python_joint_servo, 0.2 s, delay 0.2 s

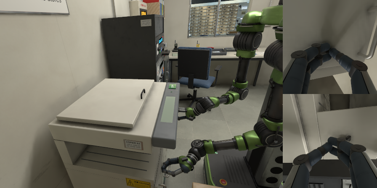R joints -44 -12 110 -29 -64 43, 517 10 713, 99 9 -9, 9 1 100, 0, tips 0 -4 144, 12 4 146, -12 4 146. L joints 1 -11 81 -92 -59 11, 537 369 595, 92 34 -19, -35 94 -1, 0, tips 0 7 146, 12 -8 146, -12 -3 145. Torso joints 422. Camera 472 923 1323, 25 -86 -44, -97 -25 -7
right.servo_j([-0.761, -0.203, 1.927, -0.510, -1.117, 0.752])
right.gripper.move(0.000)
right.move_thumb(0.000, -0.004, 0.144)
right.move_index(0.012, 0.004, 0.146)
right.move_middle(-0.012, 0.004, 0.146)
left.servo_j([0.018, -0.190, 1.416, -1.602, -1.031, 0.198])
left.gripper.move(0.000)
left.move_thumb(0.000, 0.007, 0.146)
left.move_index(0.012, -0.008, 0.146)
left.move_middle(-0.012, -0.003, 0.145)
torso.move(0.422)

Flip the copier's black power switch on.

right.servo_j([-0.762, -0.202, 1.926, -0.510, -1.117, 0.753])
right.move_thumb(0.000, -0.002, 0.144)
right.move_index(0.012, 0.002, 0.145)
right.move_middle(-0.012, 0.003, 0.146)
left.servo_j([0.022, -0.327, 1.549, -1.604, -1.027, 0.200])
left.move_thumb(0.000, -0.006, 0.139)
left.move_index(0.012, 0.001, 0.143)
left.move_middle(-0.012, 0.004, 0.142)
